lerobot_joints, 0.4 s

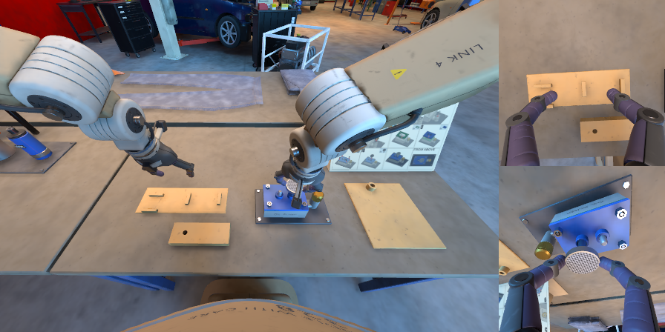R joints 125 4 -115 118 -68 4 131, 381 -129 124, 31 -10 -94, 35 94 1, 44, tips 0 -30 146, 0 31 146. L joints 129 27 -121 122 -62 2 -90, 411 217 143, 31 0 -95, -2 -100 0, 72, tips 0 45 146, 0 -44 147. Torso joints 430. Base. Head 0 48. Camera 107 1 517, 67 0 -75, 0 -100 0
{"right_j1.pos": 124.8, "right_j2.pos": 4.1, "right_j3.pos": -114.7, "right_j4.pos": 117.9, "right_j5.pos": -68.3, "right_j6.pos": 3.8, "right_j7.pos": 130.8, "right_grip.pos": 35, "right_thumb_x.pos": 0.0, "right_thumb_y.pos": -29.9, "right_thumb_z.pos": 145.6, "right_index_x.pos": 0.0, "right_index_y.pos": 30.6, "right_index_z.pos": 146.2, "left_j1.pos": 128.9, "left_j2.pos": 27.5, "left_j3.pos": -121.2, "left_j4.pos": 122.3, "left_j5.pos": -62.5, "left_j6.pos": 2.3, "left_j7.pos": -90.3, "left_grip.pos": 57, "left_thumb_x.pos": 0.0, "left_thumb_y.pos": 44.5, "left_thumb_z.pos": 146.0, "left_index_x.pos": 0.0, "left_index_y.pos": -43.7, "left_index_z.pos": 146.8, "t1.pos": 429.6, "forward.pos": 0.0, "left.pos": 0.0, "turn_left.pos": 0.0, "pan.pos": 0.1, "tilt.pos": 48.0}

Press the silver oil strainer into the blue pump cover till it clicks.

{"right_j1.pos": 125.2, "right_j2.pos": 4.4, "right_j3.pos": -114.3, "right_j4.pos": 118.1, "right_j5.pos": -68.5, "right_j6.pos": 4.2, "right_j7.pos": 130.8, "right_grip.pos": 24, "right_thumb_x.pos": 0.0, "right_thumb_y.pos": -25.8, "right_thumb_z.pos": 144.8, "right_index_x.pos": 0.0, "right_index_y.pos": 25.0, "right_index_z.pos": 145.4, "left_j1.pos": 129.0, "left_j2.pos": 27.5, "left_j3.pos": -121.2, "left_j4.pos": 122.6, "left_j5.pos": -62.5, "left_j6.pos": 2.3, "left_j7.pos": -90.1, "left_grip.pos": 57, "left_thumb_x.pos": 0.0, "left_thumb_y.pos": 44.4, "left_thumb_z.pos": 146.0, "left_index_x.pos": 0.0, "left_index_y.pos": -43.6, "left_index_z.pos": 146.9, "t1.pos": 429.8, "forward.pos": 0.1, "left.pos": 0.2, "turn_left.pos": 0.0, "pan.pos": 0.2, "tilt.pos": 48.0}
